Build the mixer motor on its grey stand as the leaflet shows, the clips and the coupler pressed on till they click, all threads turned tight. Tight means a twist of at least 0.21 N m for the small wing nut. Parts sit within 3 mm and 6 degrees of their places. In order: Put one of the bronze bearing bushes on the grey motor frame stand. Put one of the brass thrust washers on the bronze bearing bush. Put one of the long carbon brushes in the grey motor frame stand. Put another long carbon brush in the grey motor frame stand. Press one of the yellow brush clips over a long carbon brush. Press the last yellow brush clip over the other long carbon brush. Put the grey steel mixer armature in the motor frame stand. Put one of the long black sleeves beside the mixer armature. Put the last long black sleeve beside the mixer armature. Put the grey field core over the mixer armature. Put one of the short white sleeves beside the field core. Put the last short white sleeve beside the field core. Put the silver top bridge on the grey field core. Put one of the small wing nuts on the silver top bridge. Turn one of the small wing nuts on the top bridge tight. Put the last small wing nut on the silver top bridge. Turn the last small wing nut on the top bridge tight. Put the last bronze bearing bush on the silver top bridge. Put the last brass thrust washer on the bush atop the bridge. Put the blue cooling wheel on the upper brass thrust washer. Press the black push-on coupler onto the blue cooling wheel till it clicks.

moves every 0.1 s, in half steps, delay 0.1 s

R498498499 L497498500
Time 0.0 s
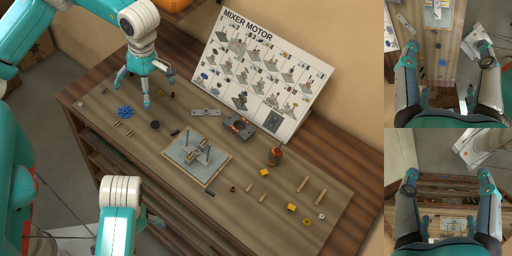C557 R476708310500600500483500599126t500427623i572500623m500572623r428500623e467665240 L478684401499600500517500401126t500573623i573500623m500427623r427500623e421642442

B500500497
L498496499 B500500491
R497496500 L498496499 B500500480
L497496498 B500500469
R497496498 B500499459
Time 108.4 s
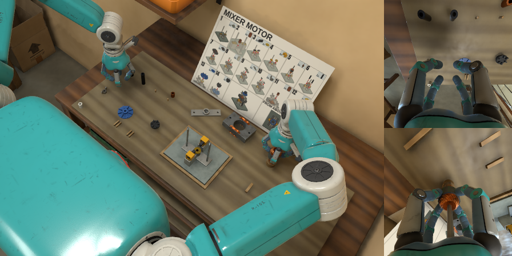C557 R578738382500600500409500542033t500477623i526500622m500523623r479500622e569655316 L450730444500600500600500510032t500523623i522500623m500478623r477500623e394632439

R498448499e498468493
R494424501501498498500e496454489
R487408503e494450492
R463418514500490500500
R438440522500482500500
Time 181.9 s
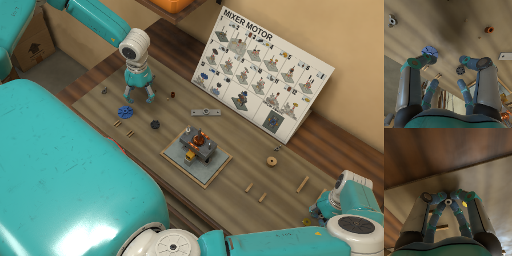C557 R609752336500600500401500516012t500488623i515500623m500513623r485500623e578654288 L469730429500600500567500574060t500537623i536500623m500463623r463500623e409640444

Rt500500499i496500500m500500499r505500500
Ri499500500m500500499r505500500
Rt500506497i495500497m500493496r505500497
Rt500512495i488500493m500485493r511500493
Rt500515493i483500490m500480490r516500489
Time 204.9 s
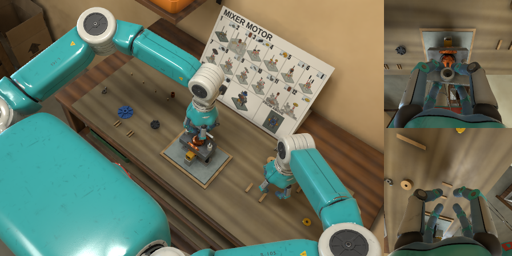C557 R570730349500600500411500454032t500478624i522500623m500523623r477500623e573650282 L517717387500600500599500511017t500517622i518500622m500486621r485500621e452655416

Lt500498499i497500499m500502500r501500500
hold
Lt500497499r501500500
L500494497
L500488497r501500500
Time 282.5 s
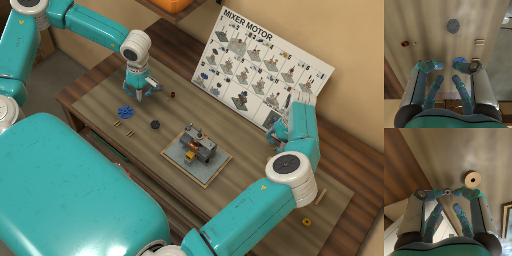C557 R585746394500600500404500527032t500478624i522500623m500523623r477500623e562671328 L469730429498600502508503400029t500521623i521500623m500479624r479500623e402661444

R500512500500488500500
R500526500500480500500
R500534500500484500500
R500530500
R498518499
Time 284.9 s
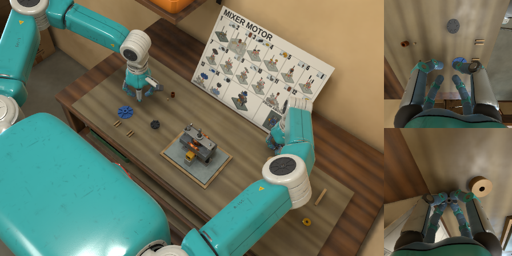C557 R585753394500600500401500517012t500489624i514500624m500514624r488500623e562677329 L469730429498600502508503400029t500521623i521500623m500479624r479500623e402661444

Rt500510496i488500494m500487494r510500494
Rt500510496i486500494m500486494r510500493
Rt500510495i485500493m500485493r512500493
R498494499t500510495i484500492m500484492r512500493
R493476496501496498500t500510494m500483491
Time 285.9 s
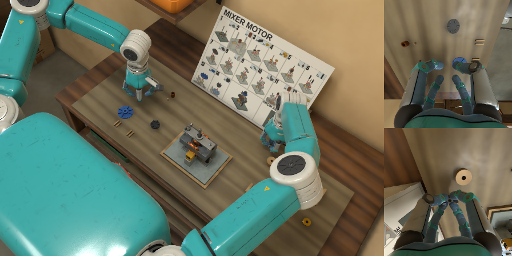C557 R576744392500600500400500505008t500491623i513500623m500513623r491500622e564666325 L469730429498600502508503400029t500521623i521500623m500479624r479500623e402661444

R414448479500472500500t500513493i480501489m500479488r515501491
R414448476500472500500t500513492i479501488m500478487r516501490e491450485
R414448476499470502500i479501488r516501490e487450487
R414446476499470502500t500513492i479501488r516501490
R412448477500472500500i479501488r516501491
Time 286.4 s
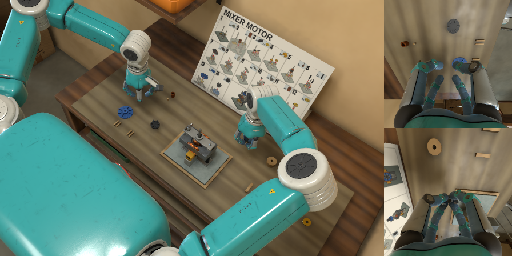C557 R553730386500600501402500478008t500491623i513500623m500513623r491500622e563651319 L469730429498600502508502400029t500521623i521500623m500479624r479500623e402661444

R412448477500472500500
R414446479497472500500
R420452478497472500500e477466502
R441478483500480500500i479501487r515501490e483478504
R466502491502490501500e492496506
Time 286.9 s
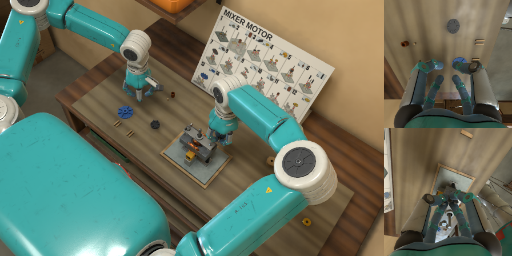C557 R530717381501600500412500453008t500491623i513500623m500513623r491500622e558641318 L469730429498600502508503400029t500521623i521500623m500479624r479500623e402661444

R485508496499496502500i479501487m500478486r515501490
Ri479501487r515501491
Ri479501487r515501491
Ri479501487r514501491
Ri479502487r514502491
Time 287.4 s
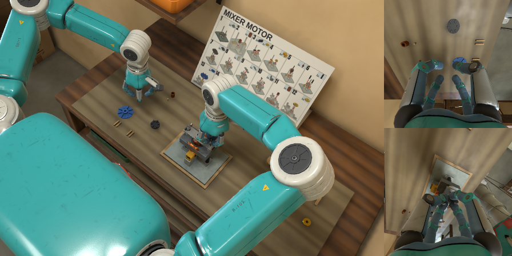C557 R525718380500600500414500449008t500491623i513500623m500513623r491500622e557641319 L469730429498600502508503400029t500521623i521500623m500479624r479500623e402661444

Ri479502487r514502491
Ri479502487r514502492
Ri479502487r514502492
Ri479502487r514502492
Ri479502487r514502492
Ri479502487r514502492
R498498499i479502487m499477486r514502492
R500502497i479502487m499477486r514502492
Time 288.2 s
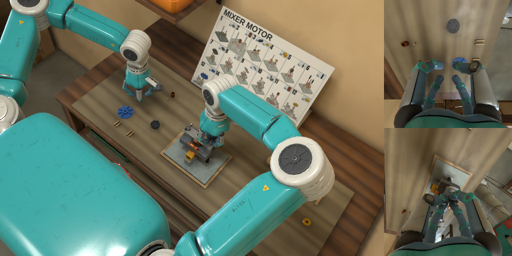C557 R526718380500600500414500449008t500491623i513500623m500513623r491500622e557641319 L469730429498600502508503400029t500521623i521500623m500479624r479500623e402661444

R500504497i479502487r514502492
R500506497i479502487m499477485r514502492
R498506499i479502487m499477485r513502492
R498508499i479502487m499477485r513503492
R498508499i479502487m499477485r513503492
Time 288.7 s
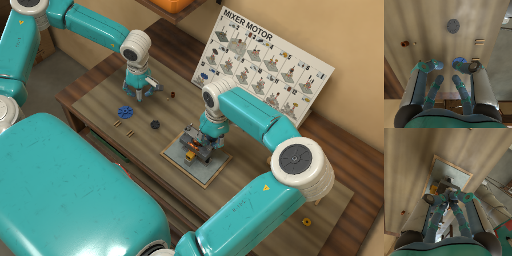C557 R526720380500600500414500449008t500491623i513500623m500513623r491500622e557642319 L469730429498600502508503400029t500521623i521500623m500479624r479500623e402661444

R500504497i479503487m499477485r513503493
Ri479503487m499477485r513503493
Ri479503487m499477485r513503493
Ri479503487m499477485r513503493
R498498499i479503487m499477485r513503493
R498502499i479503487m499477485r513503493
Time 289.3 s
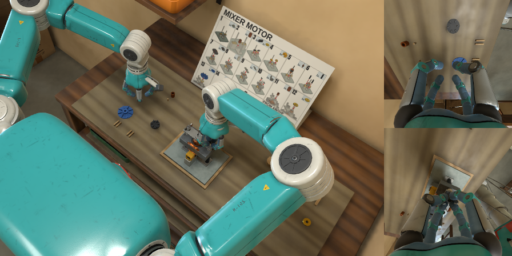C557 R526721379500600500414500449008t500491623i513500623m500513623r491500622e557642319 L469730429498600502508503400029t500521623i521500623m500479624r479500623e402661444

R498504499i479503487m499477485r513503493
Ri479503487m499477485r513503492
Ri479503487m499477485r513503493
Ri479503487m499477485r513503493
Ri479503487m499477485r513503493
R500502497502506501500t500514491i478503486m499475484r514503492
R501502496508542512500t500515491i477503485m499474483r515503491
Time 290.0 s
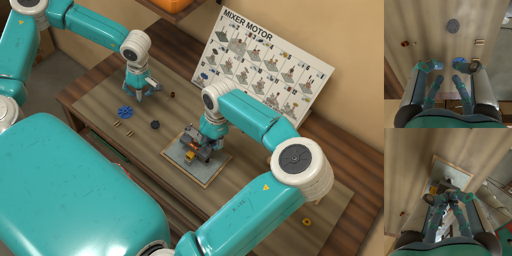C557 R526721380500600500414500449008t500491623i513500623m500512623r491500623e557643320 L469730429498600502508503400029t500521623i521500623m500479624r479500623e402661444

R502502491514580524500i476503485m499474483r515503491e524496458
R502502488512600533500i476503485m499474482r515503491e526494449
R500500490506604536500i477503486m499474482r516504491e524496452
R499500492496604530500i477503486m499474482r516504491e508490471
R497498495485604524500i477503485m498473481r516504490
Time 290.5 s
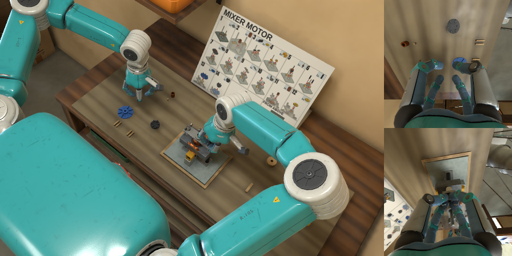C557 R526721379484598514403482513008t500491623i512500623m500513623r491500623e563642310 L469730429498600502508502400029t500521623i521500623m500479624r479500623e402661444

R495498496481604520500i477503486m498473482r516504490e482474503
R494500498479604519500i477503485m498477484r517503489
R496500499478604518500i477503485m498477484r517503489e474470513
R494500501478604518500t499515490i477503485m498477484r517503489
R496502502478604518500t499516490i480503488m498477484r517503490e470472512
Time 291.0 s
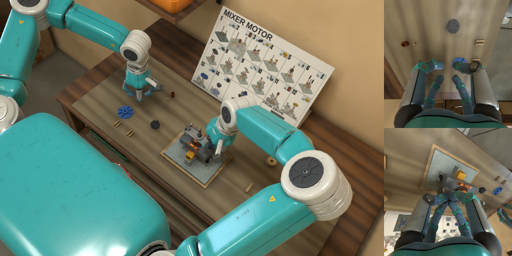C557 R526721378480597516459477588005t500491623i511500621m500510622r491500623e559635309 L469730429498600502508503400029t500521623i521500623m500479624r479500623e402661444

R496502502479604519500t499516490i481503488m498477484r517503490e480484509
R496502502479604519500t499516490i481503488m498478484r516503490e495498506
R497502503479604519500t499517489i481503488m498478484r516503490e501502506
R497502503478604518500t499517489i481503488m498478485r516503490e498500506
R497502503478604518500i482503488m497478485r516503490e499502504
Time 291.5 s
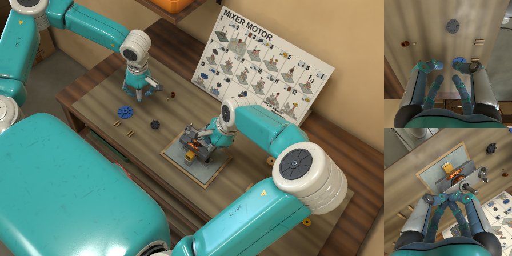C557 R526721378480597516551496586006t500490623i510500622m500510621r491500623e555631310 L469730428498600503508503400029t500521623i521500623m500479624r479500623e402661444

R497502503479604519500i482502488m497478485r516503490e500504503
R500504503479604519500t499516489i482502488m497478485r517503489e502506504
R500504503478604518500t500515491i481500487m500480488r521500486e505506504
R500506503479598519500
R502506501487562513500e500504503
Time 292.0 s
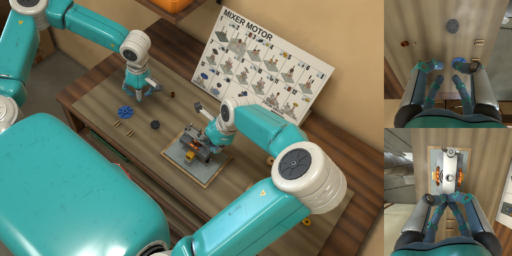C557 R526720378480597516598519507004t500492622i509500622m500510621r490500623e555631310 L469730428498600503508503400029t500521623i521500623m500479624r479500623e402661444

hold
hold
R500506500499502502500
hold
hold
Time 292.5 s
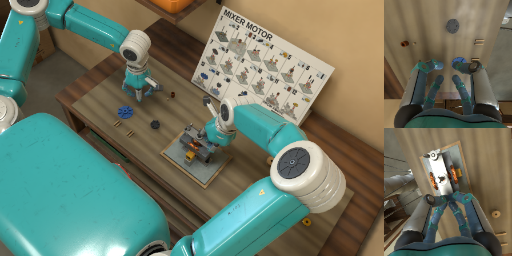C557 R526720378481597516595523479003t500495621i509500622m500511621r489500623e554631311 L469730428498600502508503400029t500521623i521500623m500479624r479500623e402661444

R500498500500500500500
hold
hold
hold
R498498499500500500500
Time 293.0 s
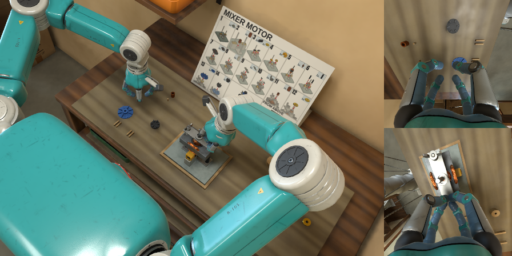C557 R525720378482597516595522479003t500495621i509500622m500511621r489500624e554630311 L469730429498600502508503400029t500521623i521500623m500479624r479500623e402661444

hold
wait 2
Rt500511493i482500488r521500485
R501502498502500504500t500505497i491500495m500490495r511500494
R501500498503498505500t500499500i501500500m500500501r499500500
R501480498502498504500t500498500i502500500m500502500r498500500
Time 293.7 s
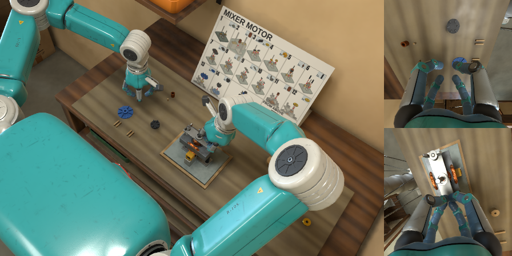C557 R525720378482597516595521479003t500495621i509500622m500511621r489500624e554630311 L469730429498600502508503400029t500521623i521500623m500479624r479500623e402661444

R501456498502492501500t500497500i503500500m500503500r497500500
R500458497508454494500t500497500i503500499m500505500r497500499
R498480496517412486500t500491501i506500501m500507501r494500500e523522491
R500498500522392482500t500491501m500505501r495500500e525530495
R500500500524388481500i504500501m500503501
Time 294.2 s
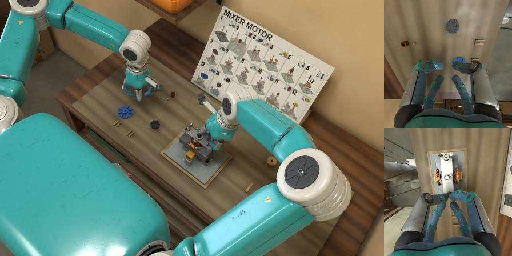C557 R526714378480597516597518513012t500490622i514500622m500515622r485500623e557632307 L469730428498600502508503400029t500521623i521500623m500479624r479500623e402661444

R498498499524388481500t500496501
R497496497524388481500m500501501e523528498
R498498499524388481500i501500500
R498498499524386481500t500499500e517526498
R498498499524388481500
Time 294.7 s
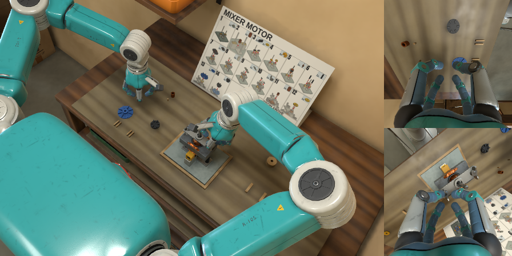C557 R526714378480597516537492592023t500482623i518500623m500519623r481500624e564641306 L469730429498600502508503400029t500521623i521500623m500479624r479500623e402661444

R498498499524388481500
R500498497522388479500e513526500
R498498499522388479500
R497496497524388481500e510522500
R498498499524388481500
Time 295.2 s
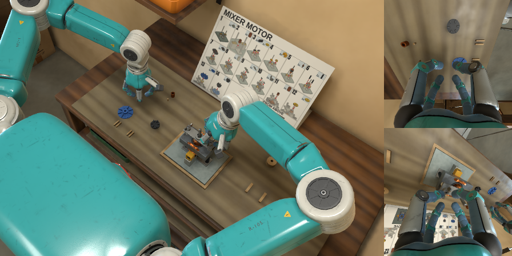C557 R526714378481597516438475574024t500481623i518500623m500519623r481500624e567648306 L469730429498600502508503400029t500521623i521500623m500479624r479500623e402661444

R498498499524386481500e510522500
R498498499524388481500
R498496499524388481500
R500498497522388479500e507520501
R498498499524388481500
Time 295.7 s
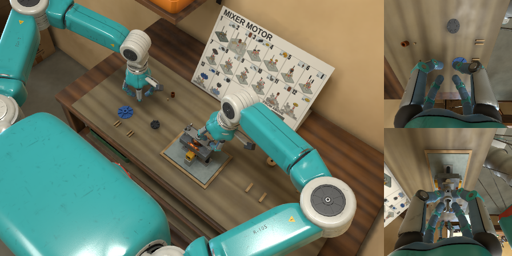C557 R526714378480597517404484478024t500481623i518500623m500519623r481500624e570655306 L469730429498600502508503400029t500521623i521500623m500479624r479500623e402661444

R498498499524386481500e504516501
R498498499524388481500
R498498499522396482500
R498510499515434489500
R500522497505474494500
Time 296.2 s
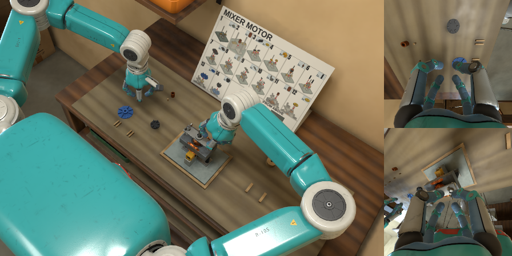C557 R526715378480596517469510405024t500481623i518500623m500519623r481500624e572660306 L469730429498600502508503400029t500521623i521500623m500479624r479500623e402661444

R498530499
R498530499500500500500
R500518497
hold
hold
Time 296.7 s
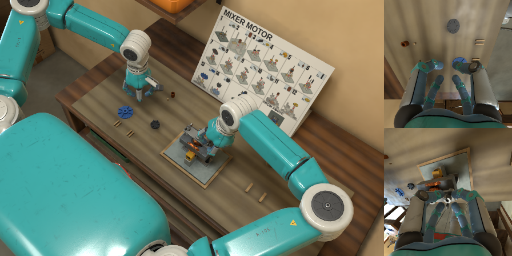C557 R526722378480597517481513403024t500481623i518500623m500519623r481500624e573664307 L469730429498600502508503400029t500521623i521500623m500479624r479500623e402661444

hold
R498498499491548508500t500505500i496500500m500495500r506500499e496488502
R498498499482594516500
R498496499476610519500t500501500i496500500m500494500r506500500e494478501
R498496499476612519500t500499499i495500500m500499499r505500500
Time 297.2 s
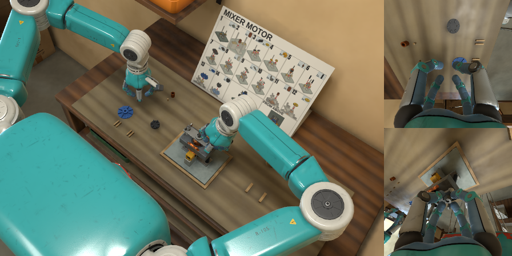C557 R526722378480596517441502420019t500484624i516500623m500516624r486500623e572662307 L469730429498600502508503400029t500521623i521500623m500479624r479500623e402661444

R500496497476614519500i495500500m500500499r505500500
R498498499476612519500t500499500i495500500r501500500e494482501
R498498499476612519500i495500500r501500499
R498496499476614519500t500504498i495500497m500494497r508500496
R500496500476614519500t500510495i488500493m500485493r516500491e492478501
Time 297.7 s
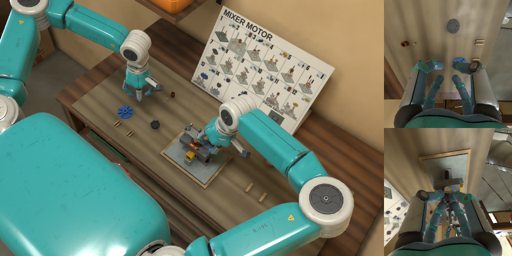C557 R526722378480597516403478512022t500481623i511500624m500516623r486500624e571657307 L469730429498600502508503400029t500521623i521500623m500479624r479500623e402661444

R500496500476612519500t500512494i485500490m500482491r520500489
R500496500476612519500i484500490m500483491e489472501
R500496497476614519500t500508496i481500488m500483490r520500488
R500496497478614518500t500509495i479500486m500482489r522500486
R500496497476612519500t500509495i478500485m500481488r523500485
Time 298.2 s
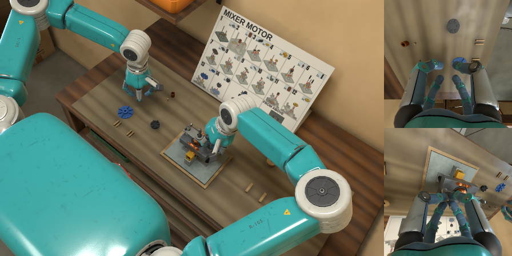C557 R526722379480597516468478592010t500488620i511500623m500512622r489500623e568651308 L469730429498600502508503400029t500521623i521500623m500479624r479500623e402661444

R500496497476612519500e489476501
R500496497476612519500
R500496497476612519500e485472503
R500500497478614521500i484500490
R500500497476614519500e482470503
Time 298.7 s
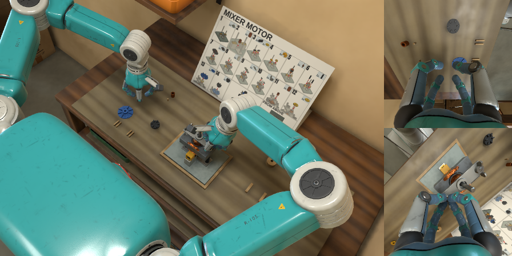C557 R526721379480597516566501575008t500489620i508500621m500511621r489500623e565644308 L469730429498600502508503400029t500521623i521500623m500479624r479500623e402661444

R500500497476612519500
R498500499476612519500e476470507
R498500499479604519500i482500488
R498500499485566511500
R498500499493526505500
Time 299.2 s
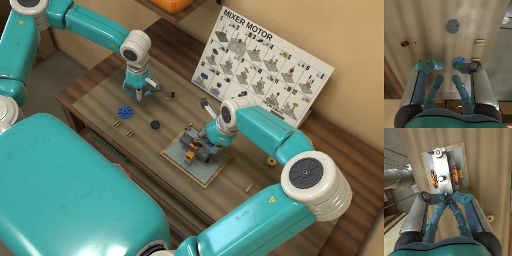C557 R526721378480597517596523485007t500489620i508500621m500510621r489500623e560636309 L469730429498600502508503400029t500521623i521500623m500479624r479500623e402661444

hold
hold
R497498500500500500500
Rr521500487
Rt500502499
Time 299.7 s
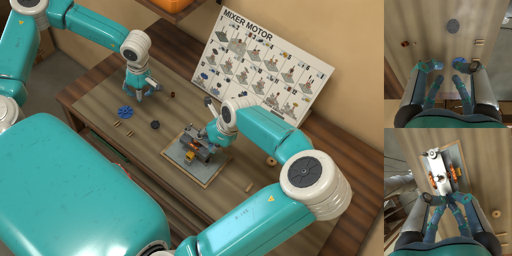C557 R526721378480597517595523479000t500495617i509500622m500508620r491500622e559635309 L469730429498600502508503400029t500521623i521500623m500479624r479500623e402661444

hold
R498498499500500500500r521500486
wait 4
R497500500500496500500t500500499i484500490m500488493r518500489
R497498500500494500500t500494503i494500496m500497498r507500495
R496476499t500489505i506500500m500508502r494500500
R496454499503490500500t500488506i510500501m500511503r491500501
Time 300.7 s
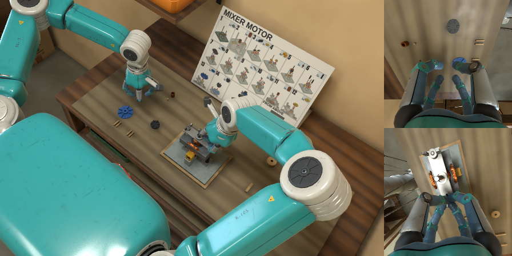C557 R526721378480597516595523481001t500493617i509500622m500508620r490500622e559636309 L469730429498600502508503400029t500521623i521500623m500479624r479500623e402661444

R497458500511452493500t500490504m500511503r490500501
R500482497518412484500t500496502m500506502r493500501e517520496
R501498498521392481500i503500501r497500501e520526498
R498498499524388481500
R498498499524386481500
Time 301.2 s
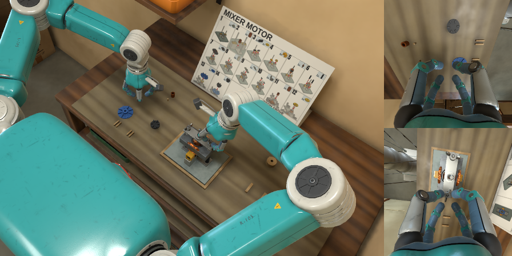C557 R526715378480597516593514535024t500481623i519500623m500519623r481500623e562638306 L469730429498600502508503400029t500521623i521500623m500479624r479500623e402661444

R500498497524388481500e516528500
R498498499524388481500
R497496500524388481500
R498498499524386481500e512524502
R500498497524388481500
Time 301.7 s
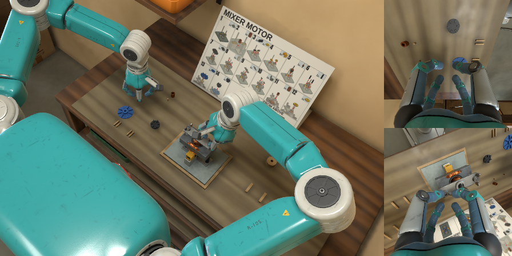C557 R526715378480597516515487598024t500481623i519500623m500519623r481500624e567646306 L469730429498600502508503400029t500521623i521500623m500479624r479500623e402661444

R497498497524388481500
R498498499522386479500e509522502
R498498499522388479500
R498496499524388481500
R497498497524386481500e508522499
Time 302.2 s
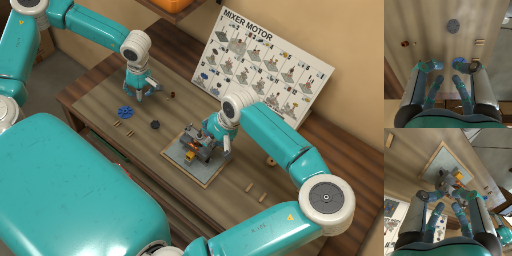C557 R526715378480597516422475557024t500481623i519500623m500519623r481500624e569652306 L469730429498600502508503400029t500521623i521500623m500479624r479500623e402661444

R500498497524386481500
R498498499524388481500e506520502
R498496499524388481500
R498498499524388481500e506516499
R498498499524388481500
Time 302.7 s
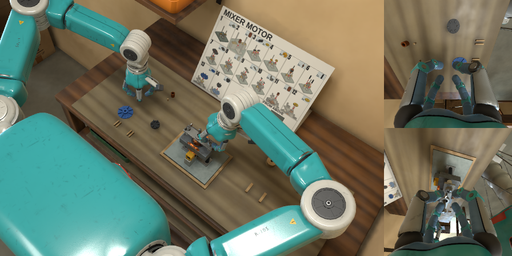C557 R526715378480597517411490456024t500481623i519500623m500519623r481500624e571658306 L469730429498600502508503400029t500521623i521500623m500479624r479500623e402661444

R498496499524388481500
R498500499522396482500e504518501
R500510497515434489500
R498522499505474497500
R498528499
